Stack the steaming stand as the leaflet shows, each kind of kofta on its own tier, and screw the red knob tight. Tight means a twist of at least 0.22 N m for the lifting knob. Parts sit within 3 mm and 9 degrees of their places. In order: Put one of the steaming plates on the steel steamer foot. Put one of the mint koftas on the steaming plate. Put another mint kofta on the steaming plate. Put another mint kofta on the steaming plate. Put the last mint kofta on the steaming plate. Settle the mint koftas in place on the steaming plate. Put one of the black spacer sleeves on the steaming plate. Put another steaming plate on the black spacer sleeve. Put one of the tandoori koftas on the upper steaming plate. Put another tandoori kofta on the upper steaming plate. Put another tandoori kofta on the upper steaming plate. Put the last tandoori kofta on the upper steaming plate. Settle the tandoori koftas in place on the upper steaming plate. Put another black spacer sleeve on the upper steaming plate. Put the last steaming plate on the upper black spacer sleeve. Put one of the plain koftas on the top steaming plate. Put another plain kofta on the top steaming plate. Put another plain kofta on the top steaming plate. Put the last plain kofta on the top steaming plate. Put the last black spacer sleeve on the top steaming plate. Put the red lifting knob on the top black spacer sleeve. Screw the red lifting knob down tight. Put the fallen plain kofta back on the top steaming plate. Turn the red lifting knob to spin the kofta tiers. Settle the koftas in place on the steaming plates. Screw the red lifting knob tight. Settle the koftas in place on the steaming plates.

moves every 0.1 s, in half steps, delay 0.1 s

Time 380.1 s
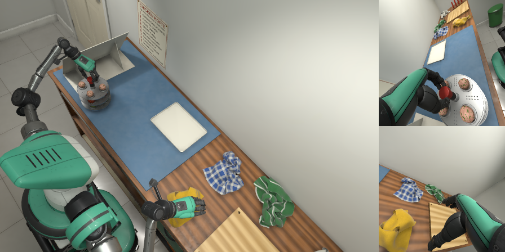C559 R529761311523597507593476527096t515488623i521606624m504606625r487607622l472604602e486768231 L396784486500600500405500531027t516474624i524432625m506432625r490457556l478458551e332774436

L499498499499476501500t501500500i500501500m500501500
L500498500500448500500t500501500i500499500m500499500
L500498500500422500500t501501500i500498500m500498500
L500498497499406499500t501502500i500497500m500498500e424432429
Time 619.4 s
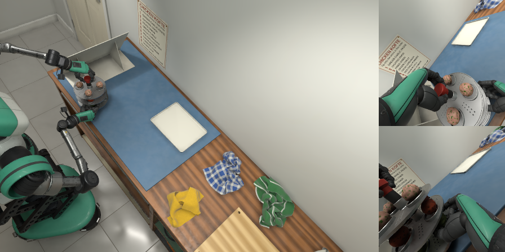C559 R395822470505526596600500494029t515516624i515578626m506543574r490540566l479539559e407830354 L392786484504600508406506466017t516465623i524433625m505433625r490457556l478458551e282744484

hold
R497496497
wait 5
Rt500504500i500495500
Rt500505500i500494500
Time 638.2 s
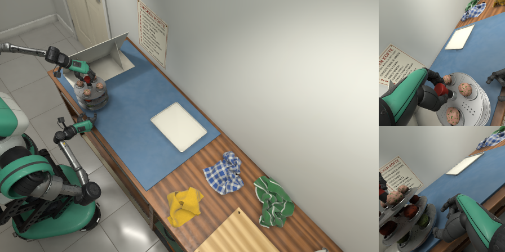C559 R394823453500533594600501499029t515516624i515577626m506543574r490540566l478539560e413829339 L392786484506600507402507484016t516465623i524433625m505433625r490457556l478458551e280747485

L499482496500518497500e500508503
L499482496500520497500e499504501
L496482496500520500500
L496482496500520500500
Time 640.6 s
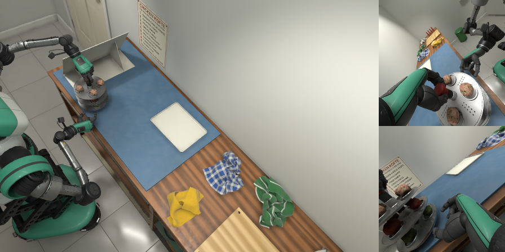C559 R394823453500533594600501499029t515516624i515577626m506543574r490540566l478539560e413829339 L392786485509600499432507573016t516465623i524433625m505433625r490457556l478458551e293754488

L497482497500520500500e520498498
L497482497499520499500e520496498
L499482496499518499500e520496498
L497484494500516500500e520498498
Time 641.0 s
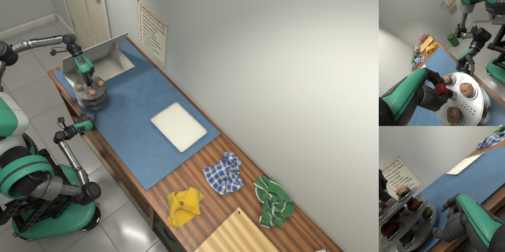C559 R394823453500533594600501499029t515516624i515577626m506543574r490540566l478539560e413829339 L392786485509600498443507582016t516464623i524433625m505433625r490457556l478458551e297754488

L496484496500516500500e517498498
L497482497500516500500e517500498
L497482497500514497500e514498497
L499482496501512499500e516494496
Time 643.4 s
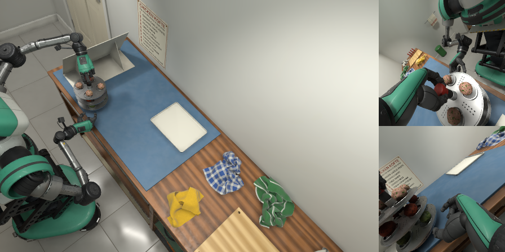C559 R394823453500533594600501499029t515516624i515577626m506543574r490540566l478539560e413829339 L392786485507600495466507594016t516464623i524433625m505433625r490457556l478458551e306755487

hold
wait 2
L497484497
L497486497
L496488496
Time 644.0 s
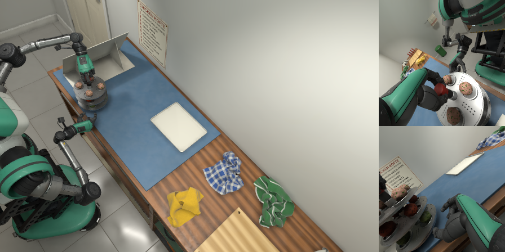C559 R394823453500533594600501499029t515516624i515577626m506543574r490540566l478539560e413829339 L392786485507600495466507594016t516464623i524433625m505433625r490457556l478458551e306755487

L496488496
L496488496
L496490496e497494500
L496490496e499494499
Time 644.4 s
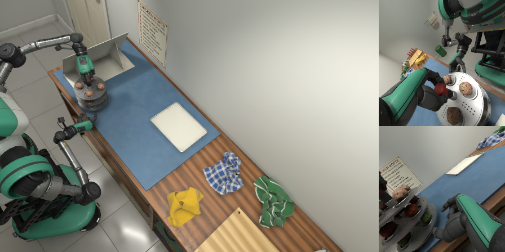C559 R394823453500533594600501499029t515516624i515577626m506543574r490540566l478539560e413829339 L392787485507600495466507594016t516464623i524433625m505433625r490457556l478458551e306756488

L497488497e497498497
L499486496e499502499
L499488496e499500499
Le497498500
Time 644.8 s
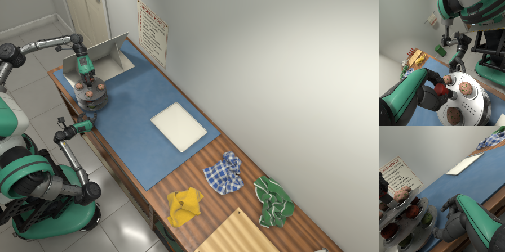C559 R394823453500533594600501499029t515516624i515577626m506543574r490540566l478539560e413829339 L392788485508600495466507594016t516464623i524433625m505433625r490457556l478458551e306756488

L497486497
L496484496
L496486496
L496486496
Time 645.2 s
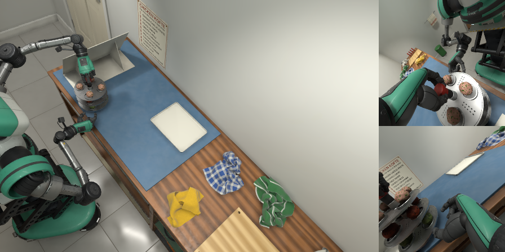C559 R394823453500533594600501499029t515516624i515577626m506543574r490540566l478539560e413829339 L392789485507600495466507594016t516464623i524433625m505433625r490457556l478458551e306756488

L496486496
hold
hold
L496486496
hold
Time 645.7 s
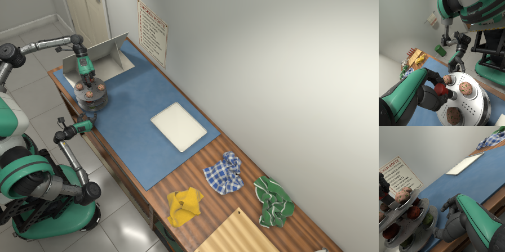C559 R394823453500533594600501499029t515516624i515577626m506543574r490540566l478539560e413829339 L392789485507600495466507594016t516464623i524433625m505433625r490457556l478458551e305756488

hold
L496488496
hold
L497490497
L497490497
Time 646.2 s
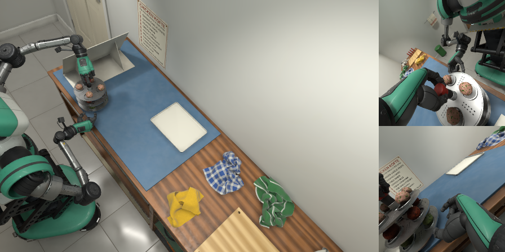C559 R394823453500533594600501499029t515516624i515577626m506543574r490540566l478539560e413829339 L391789485508600495466507594016t516464623i524433625m505433625r490457556l478458551e305756488

L497492497
hold
L499494499
hold
L500496497
hold
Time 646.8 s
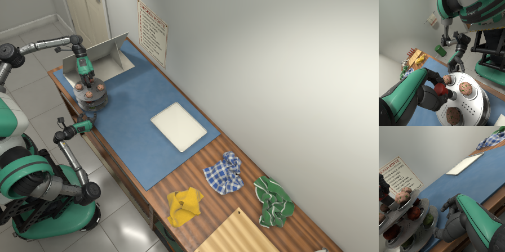C559 R394823453500533595600501499029t515516624i515577626m506543574r490540566l478539560e413829339 L391790485508600495466507594016t517464623i524433624m505434625r490457556l478458551e305757488

L500498497
L500498497500500500500e496496498
Le499494499
hold
hold
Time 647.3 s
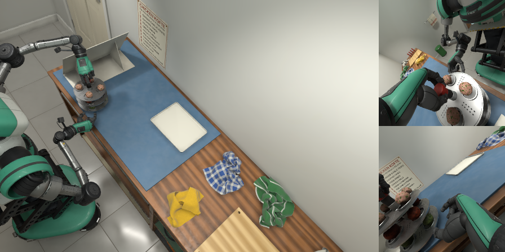C559 R394823453500533595600501499029t515516624i515577626m506543574r490540566l478539560e413829339 L391790485508600495466507594016t517464623i524433624m505434625r490457556l478458551e304756488

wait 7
L500512497t502476490i498512497m500512495
Lt500492497i499504499m500504498
Lt500501500i500499500m500499500
Lt500501500i500498500m500499500
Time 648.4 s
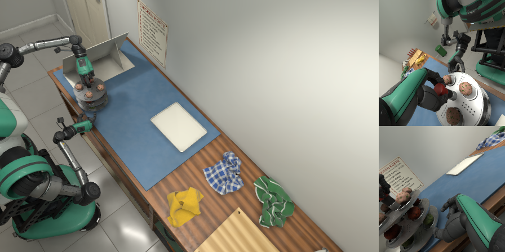C559 R394823452500533595600500499029t515516624i515577626m506543574r490540566l478539560e413829339 L391790485509599495466507594017t516465623i524433624m505433624r490457556l478458551e304756488

L500510500t500501500i500498500m500498500
Lt500501500i500497500m500497500
Lt500507500i500494500m500494500r500501501l500501501
Lt499518501i500488501m501489501r500501502
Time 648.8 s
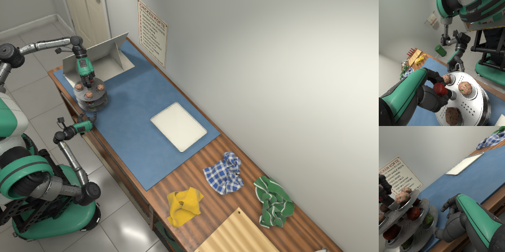C559 R394823452500533595600501499029t515516624i515577626m506543574r490540566l478539560e413829339 L391791485508600495466507594022t516468623i524430624m505431624r490457556l478458551e304757488

Lt499520501i500487501m501488501r500501505l501502505
Lt499514501i500492501m501492501r500501504l501501504
Li500498500m501497500r500501507l501502504
Lt500501500i500501500l501502503
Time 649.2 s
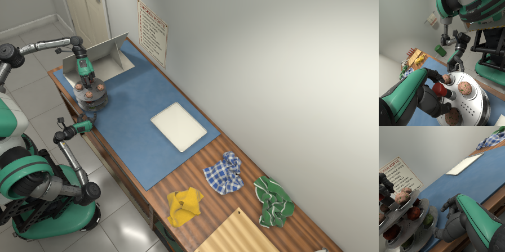C559 R394823452500533595600501499029t515516624i515577626m506543574r490540566l478539560e413829339 L391791485508600495466507594054t515487624i524418626m506419626r490459560l479460555e304757488

Lr500501505
Lr500500502l500500502
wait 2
Ll500499501
hold
L501500501
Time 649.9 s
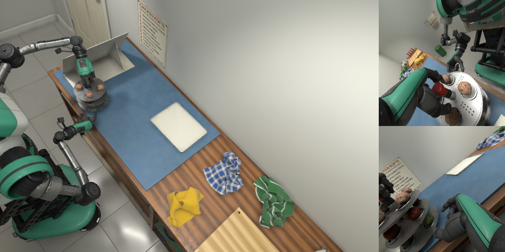C559 R394823452500533595600501499029t515516624i515577626m506543574r490540566l478539560e413829339 L391791485508600495466507594054t515487624i524419626m506419625r490460566l479461559e304757488

L503500503
hold
L500500500
hold
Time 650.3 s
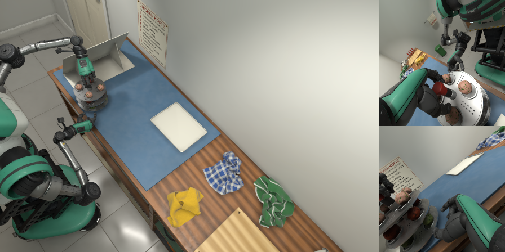C559 R394823452500533595600501499029t515516624i515577626m506543574r490540566l478539560e413829339 L392792485508600495466507594054t515487624i524419626m506419625r490460566l479461559e305757488

hold
R501502510 L500480500
R504504521500498500500 L500460500
R504504530 L499440499
R501502530 L499434499e512468489
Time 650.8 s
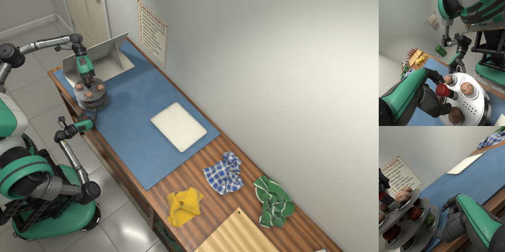C559 R394824455500533595600501500029t515516624i515577626m506543574r490540566l478539560e412829340 L392787485508600495466507594054t515487624i524419626m506419625r490460566l479461559e305756488

R501500530 L499432499500498500500
R499500528500500497500 L499440501501494501500
R499500528 L501458504501486501500
R499500528 L501474507501478501500
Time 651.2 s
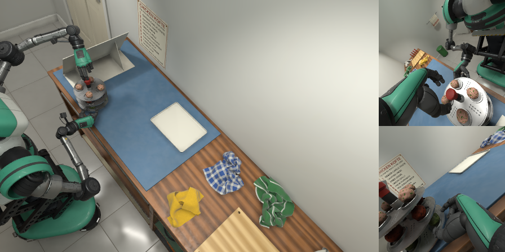C559 R394824461500533595600500500029t515516624i515577626m506543574r490540566l478539560e411830345 L391774485508600496464507593054t515487624i524419626m506419625r490460566l479461559e307750486

R501498527 L500488508501474501500
R501498524e500496523 L498492510501472501500
R500500514e503494514 L500496508500472503500
L500498508500472503500
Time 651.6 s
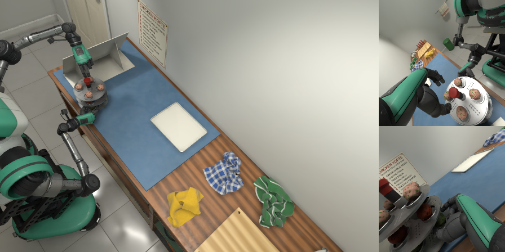C559 R395824467500532595600499500029t515516624i515577626m506543574r490540566l478539560e410829350 L392771487507600498447505585054t515487624i524419626m506419625r490460566l479461559e304749486

L500500508500474503500
L500498508501474501500
L500498508501472501500
R500498500 L500500508501472501500
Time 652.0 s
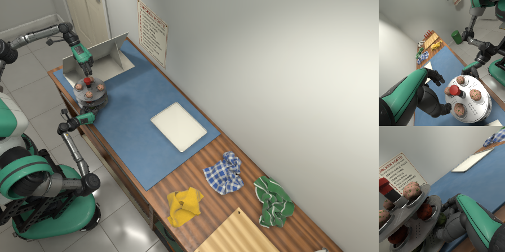C559 R395824467500533595600499500029t515516624i515577626m506543574r490540566l478539560e410829350 L392771489505600500432504574054t515487624i524419626m506419625r490460566l479461559e300749486

L500502508500472503500e475490497
L500502508500472503500
L498500507500472503500
L498502507500474500500
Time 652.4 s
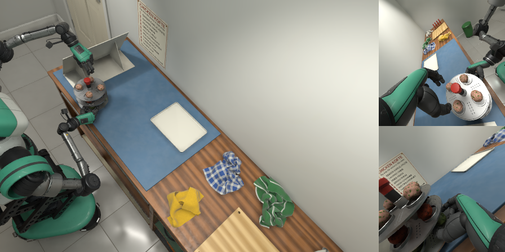C559 R395824467500533595600500500029t515516624i515577626m506543574r490540566l478539560e410829350 L392772491503600501419502559054t515487624i524419626m506419625r490460566l479461559e296747486

L500502508500474500500
L500502508499472501500
L500500508499472501500
L501502507501472501500
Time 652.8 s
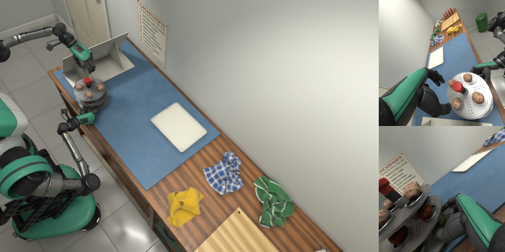C559 R395824467500533595600499500029t515516624i515577626m506543574r490540566l478539560e410829350 L391772493502600501409502542054t515487624i524419626m506419625r490460566l479461559e292747486

L500502508501472501500
L500502508499472501500
L500502508499474501500
L500504508499474501500e487492495
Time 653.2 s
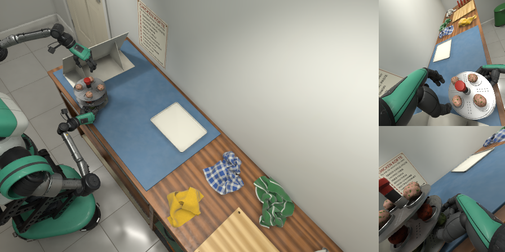C559 R395824467500533595600499500029t515516624i515577626m506543574r490540566l478539560e410829350 L391773495501600501403501524054t515487624i524419626m506419625r490460566l479461559e289746486

L500504508500472500500
L498502507500472500500
L500500506500472500500
L500502508499472501500
